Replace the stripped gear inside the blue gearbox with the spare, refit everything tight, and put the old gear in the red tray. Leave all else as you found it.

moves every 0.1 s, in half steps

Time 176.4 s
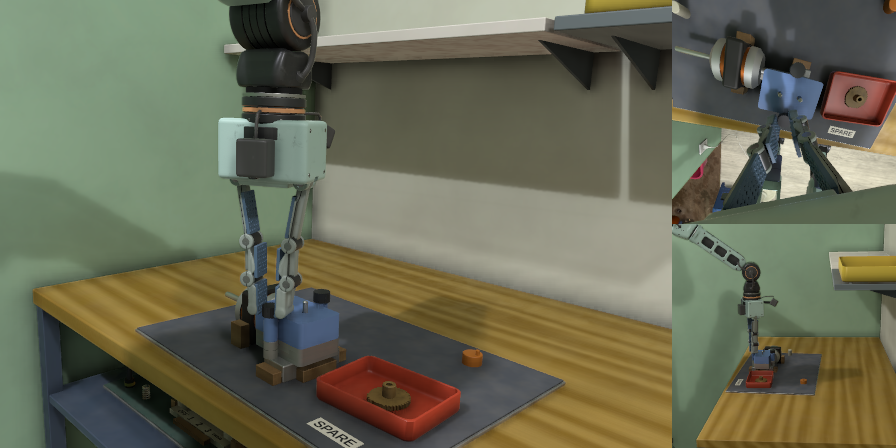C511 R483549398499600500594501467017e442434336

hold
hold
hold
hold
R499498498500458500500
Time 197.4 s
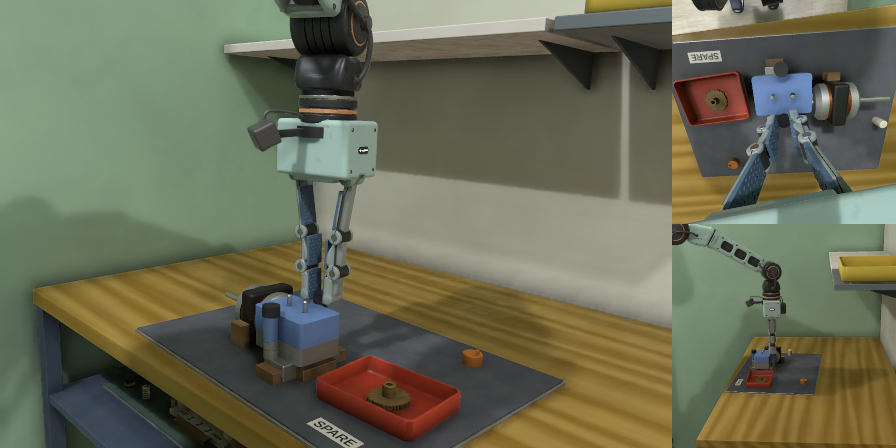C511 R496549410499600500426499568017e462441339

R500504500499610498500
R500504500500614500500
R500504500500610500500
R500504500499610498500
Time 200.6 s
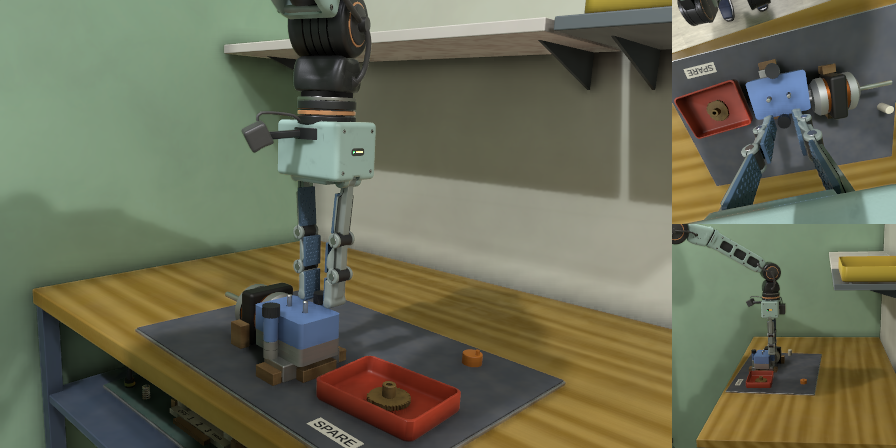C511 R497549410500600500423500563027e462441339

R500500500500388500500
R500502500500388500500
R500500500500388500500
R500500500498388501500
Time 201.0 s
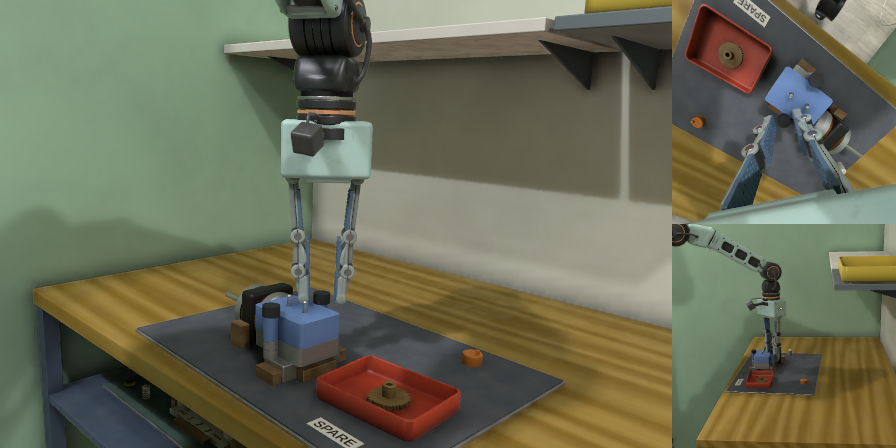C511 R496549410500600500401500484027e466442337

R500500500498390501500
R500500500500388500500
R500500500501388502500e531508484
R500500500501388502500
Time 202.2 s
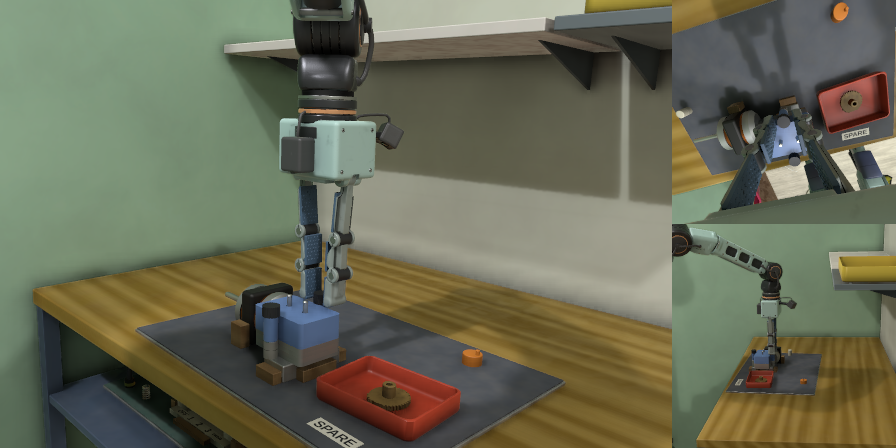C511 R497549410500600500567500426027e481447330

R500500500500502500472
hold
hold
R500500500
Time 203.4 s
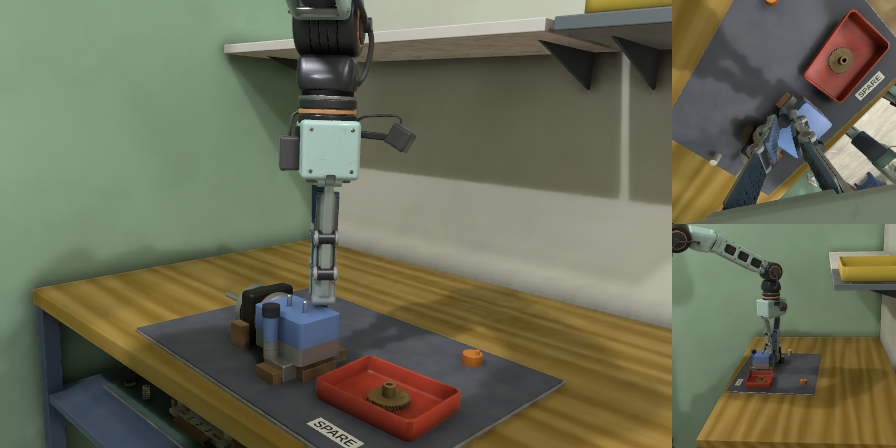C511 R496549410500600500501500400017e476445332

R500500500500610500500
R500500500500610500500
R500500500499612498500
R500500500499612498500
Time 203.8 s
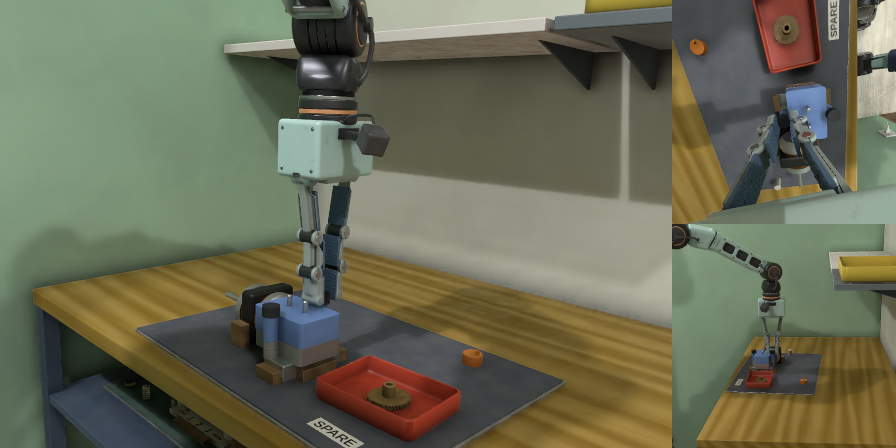C511 R496549410500600500427500432017e470443335

R500500500499612498500
R500500500499610498500
R500500500499610498500
R500500500499612498500
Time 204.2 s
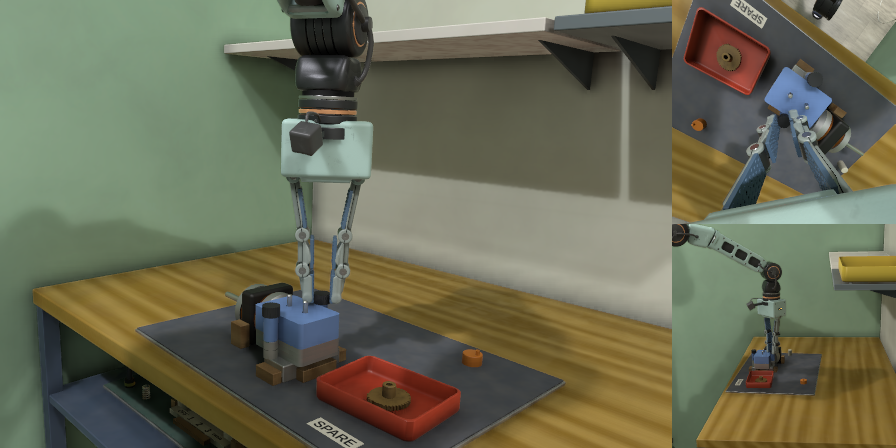C511 R496549410499600500400499509017e465442337

R500500500500610497500
R500500500500612497500
R500500500499610498500
R500500500499610498500
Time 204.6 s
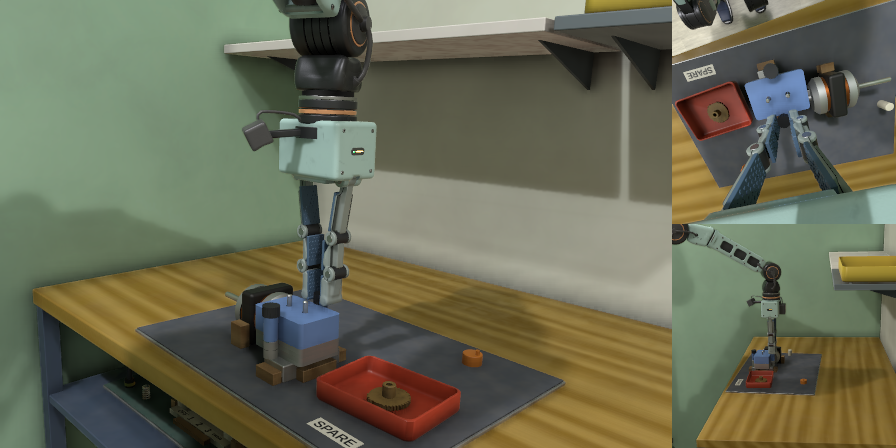C511 R496549410499600500440499580017e460441340

R500500500499602498500
R500500500499564498500
R500500500499524498500
hold
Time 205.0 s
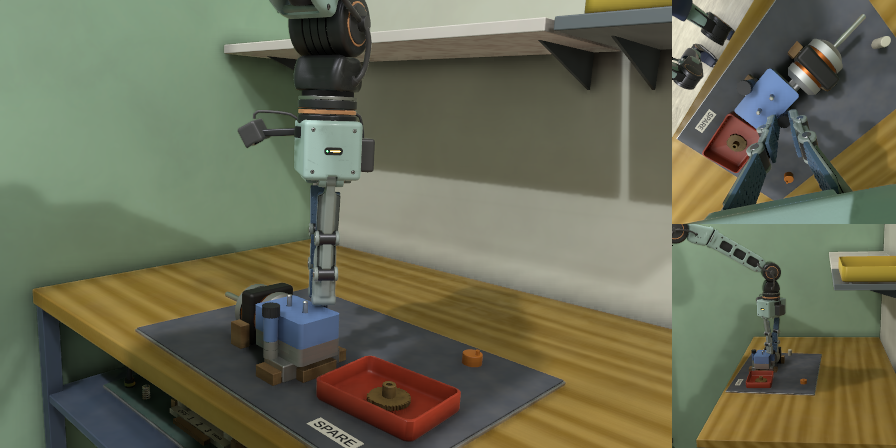C511 R496549410500600500484500599017e457441342

hold
R500500500500546500500
R500500500500592500500
R500500500499612498500
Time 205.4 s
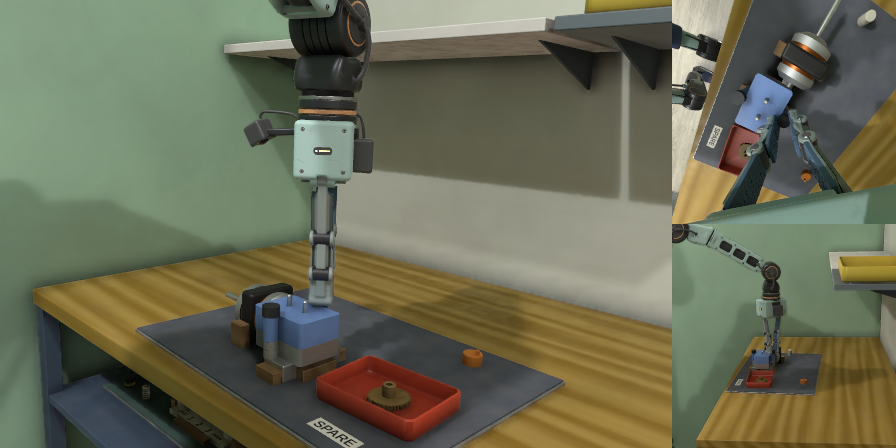C511 R496549410499600500507500600017e456441343

R500500500499614498500
R500500500502614499500
R500500500502614499500
R500500500500616500500
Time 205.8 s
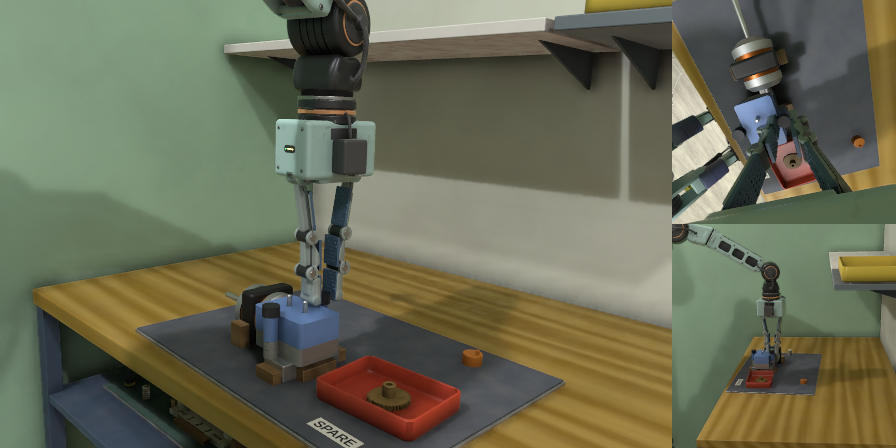C511 R496549410500600501578500562017e451442345

R500500500499614498500
R502500499499600498500
R500500500500586500500
R500500500502566499500
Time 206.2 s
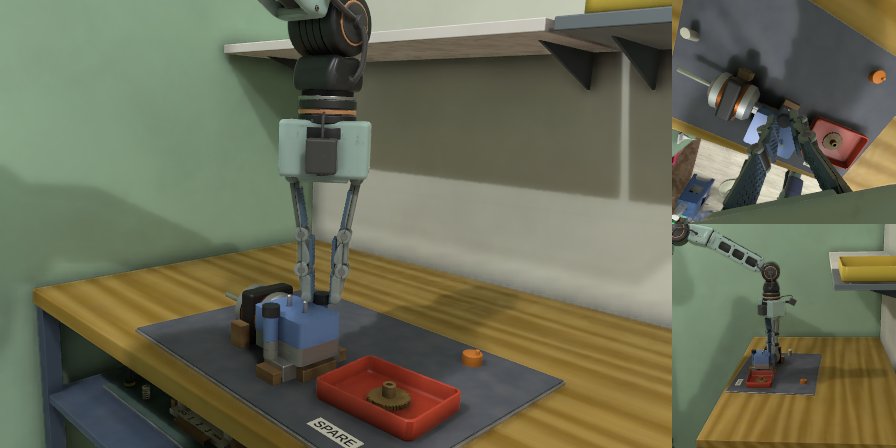C511 R496549410500600500599500490017e446443348

R500500500502548499500
R500500500500528500500
R500500500
hold
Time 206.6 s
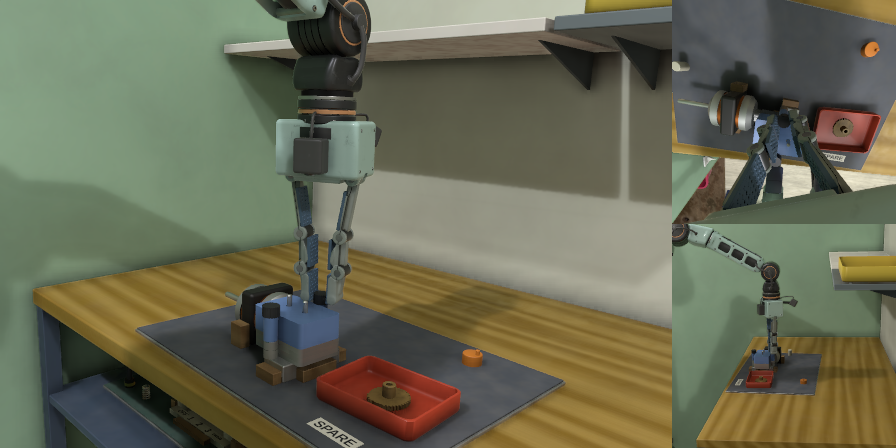C511 R497549410500600500593500462017e445443349

hold
R500500500500502500510
hold
hold
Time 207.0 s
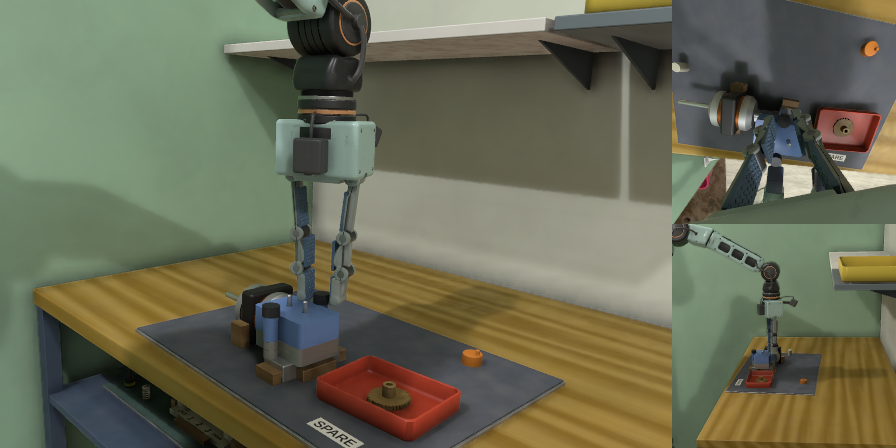C511 R497549410500600500592500461027e445443349

hold
hold
hold
R500488500500484500500
R502474499500468500500
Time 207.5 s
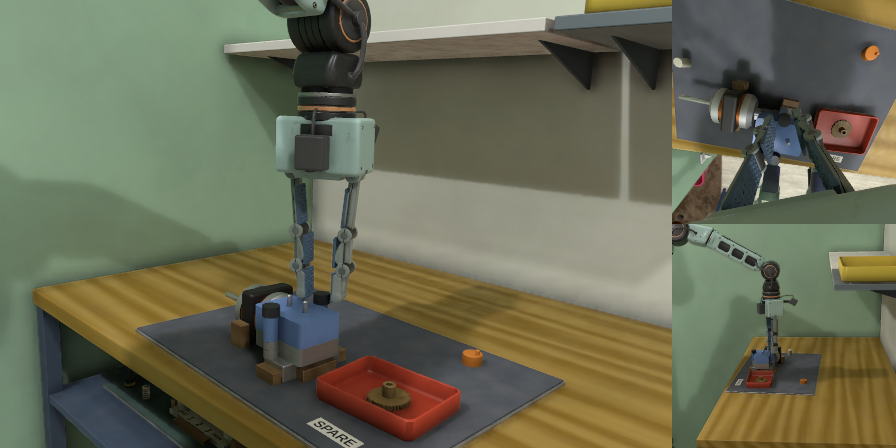C511 R496548410500600500594500465027e445443349

R507460499500464500500
R516458500500464500500
R537470500500462500500
R561492497498462501506
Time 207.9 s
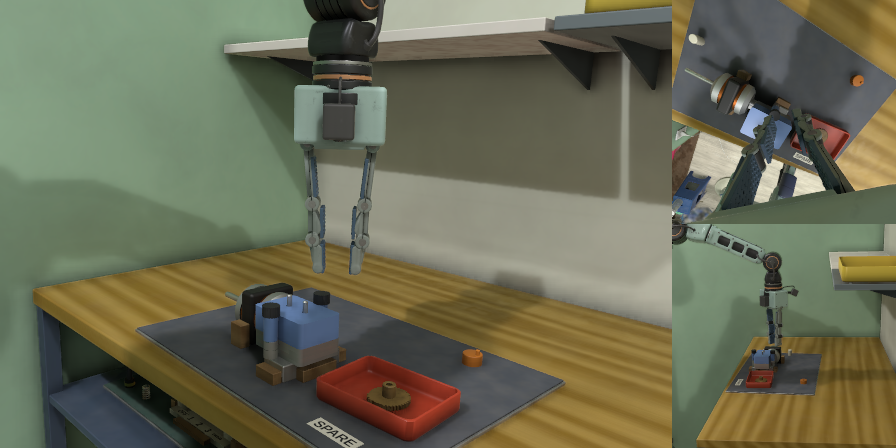C511 R502540410500600500600500496027e448442346

R580514494498462501500
R591526495500462500500
R591536495500464500500
R591542495500464500500
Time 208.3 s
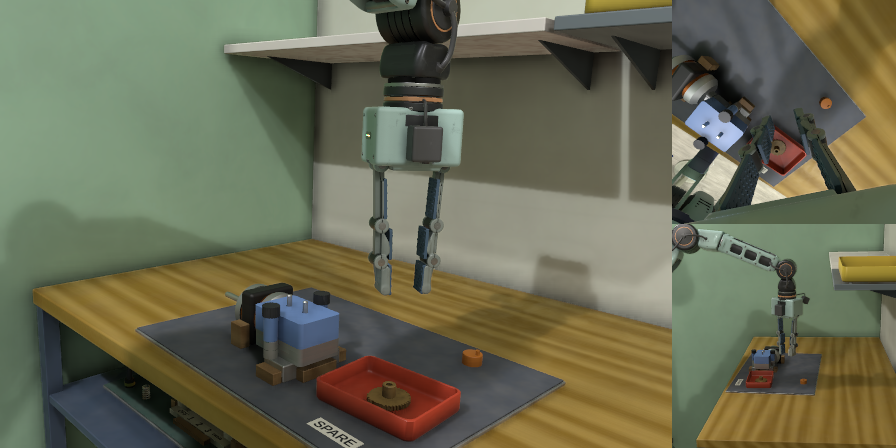C511 R519545409500600499598501521033e460449350

R588546494502464499500
R584548493502464499500
R567546494502464499500
R553542496502462499500
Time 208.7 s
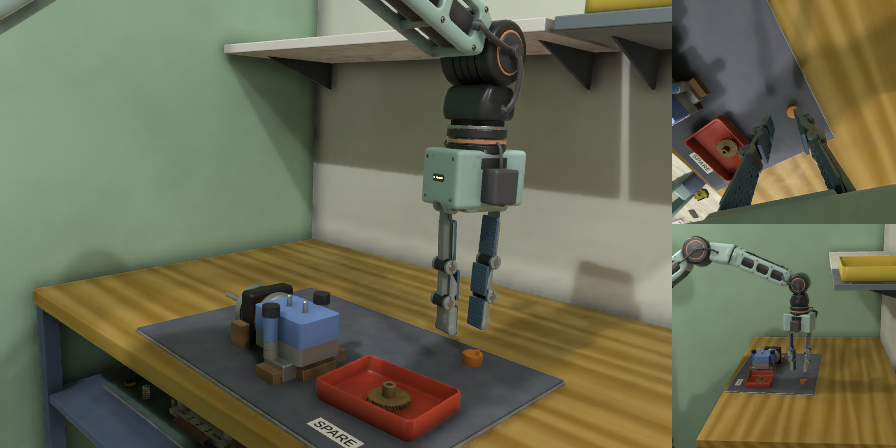C511 R538556408500600500587500550033e474460353

R534530499502462499500
R517520501500466500500
R507510499500478500500
hold
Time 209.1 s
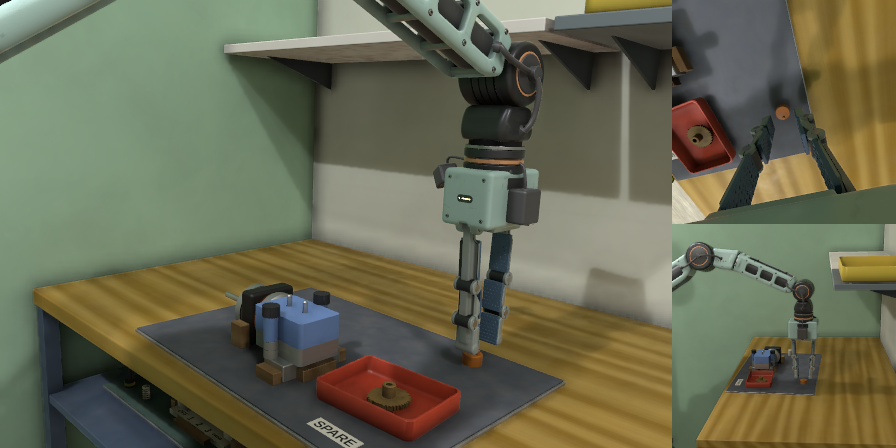C511 R542560408500600500574501567033e479464353

hold
R498500501
R498502501
R498512501
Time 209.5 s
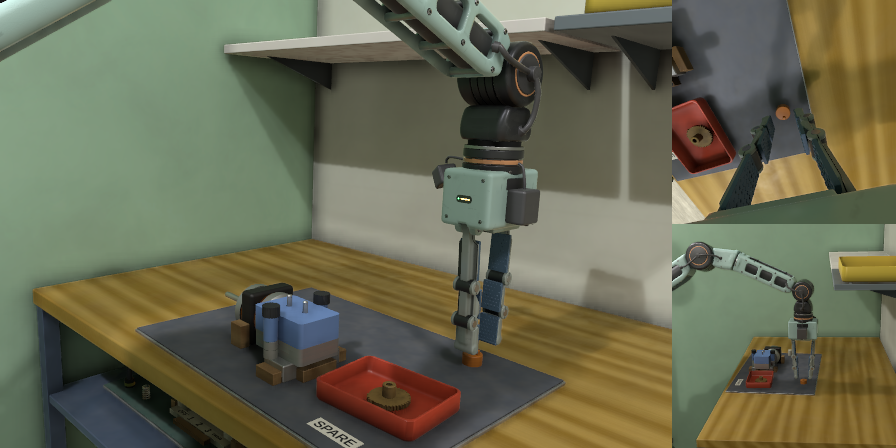C511 R542560408500600500575500567033e479464353

R500522500
R500522500
R500516500
R500510500
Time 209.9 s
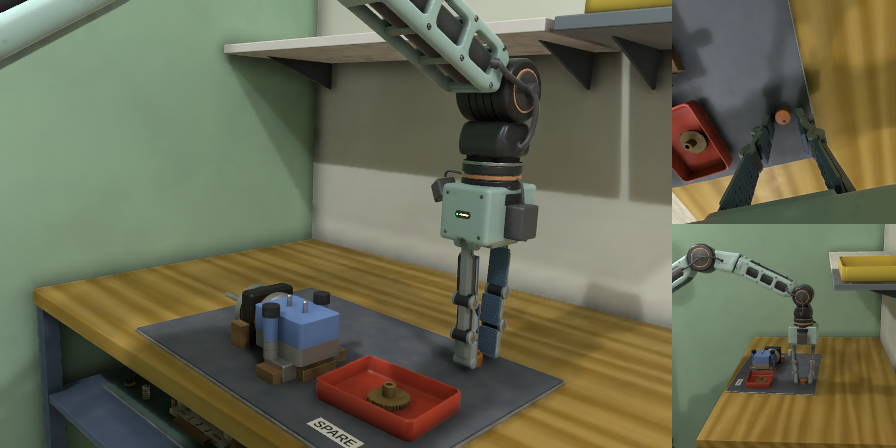C511 R542564408500600500575500567033e479465354

R500506500
hold
hold
R500500500500500500466
hold
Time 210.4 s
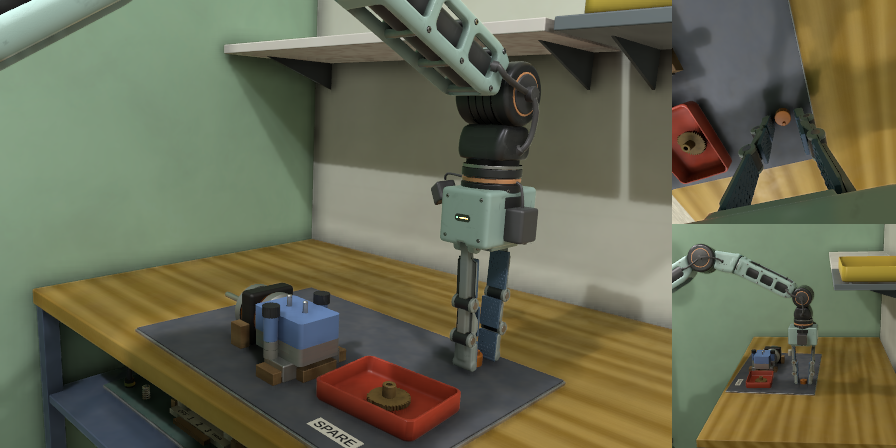C511 R542565408500600500575500566033e479465354

hold
hold
hold
hold
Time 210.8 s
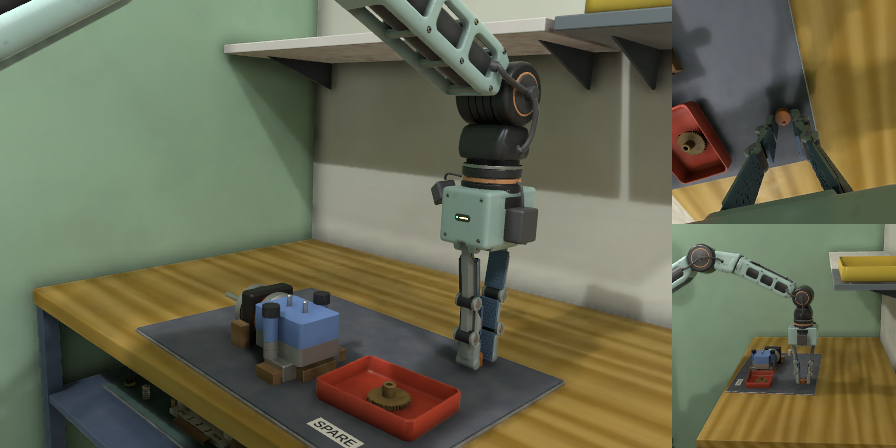C511 R542565408500600500575500567022e479465354

hold
hold
hold
hold
R496486498
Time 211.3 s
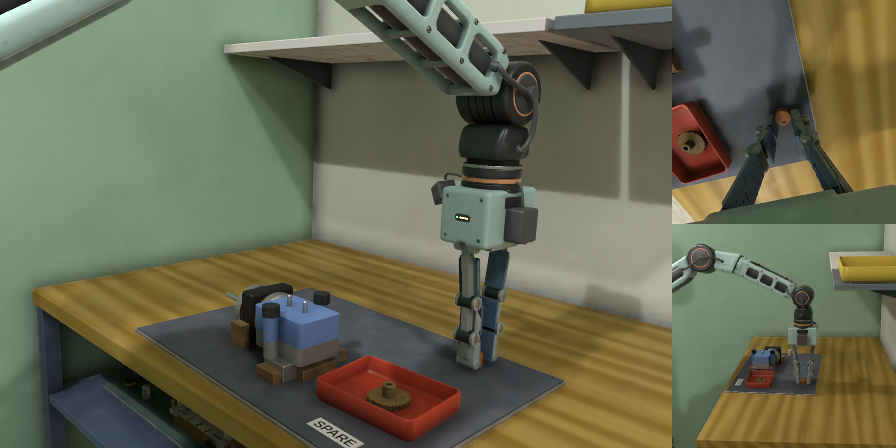C511 R542565408500600500575500566021e479465354

R490472498
R470456497
R449448494
R427444490
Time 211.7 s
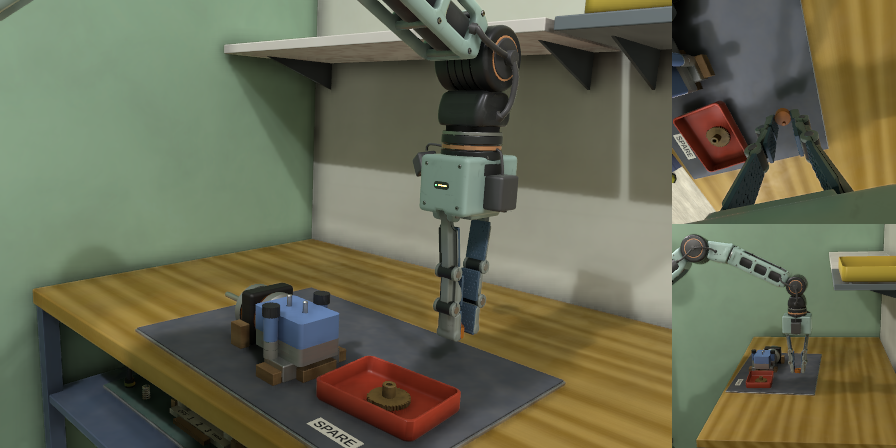C511 R533555407500600500575500566021e474458351

R413450489
R406458487
R402462488
R400468486
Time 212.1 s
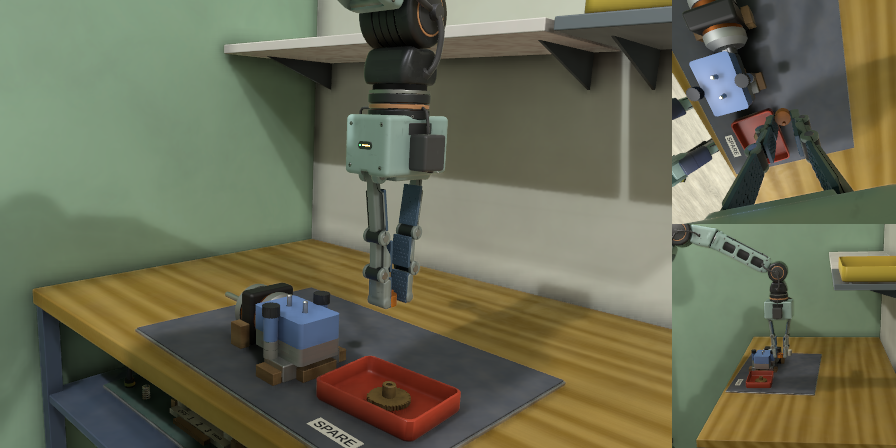C511 R513546404501600500575499567021e460444344

R403476487
R410484489
R427492490
R452502494
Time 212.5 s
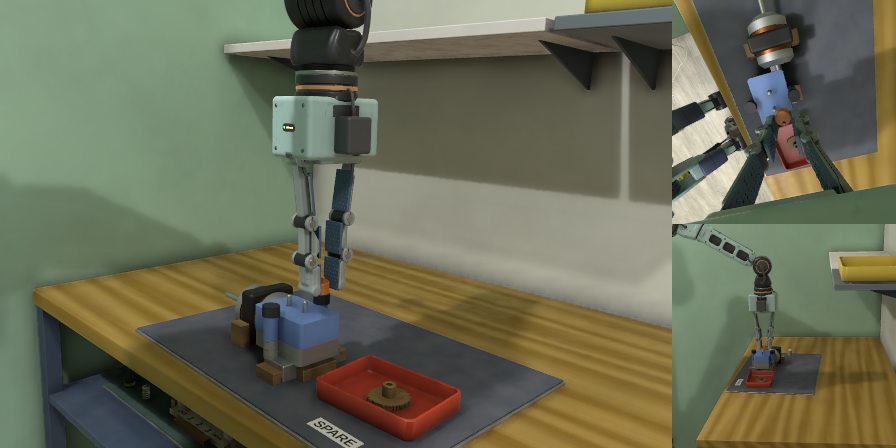C511 R497543401500600500575500567021e450436337

R473508497
R489506499
hold
R500500500
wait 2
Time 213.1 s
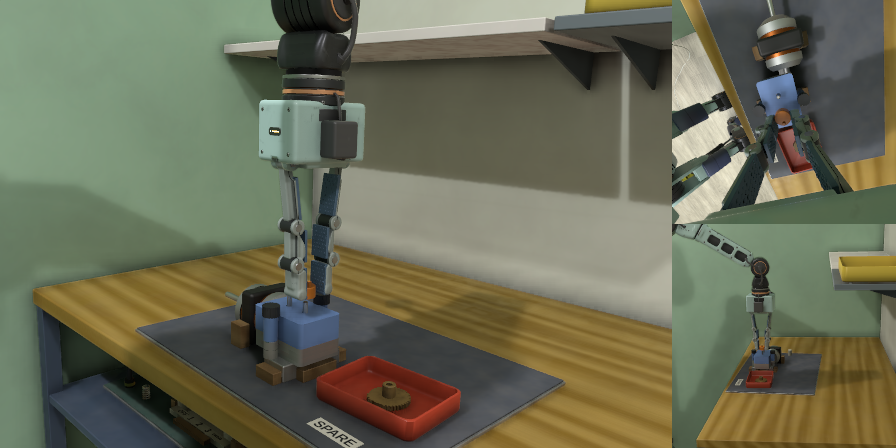C511 R493544401500600500575500567021e448436337

R500506500
R500512500
R500518500
R500520500
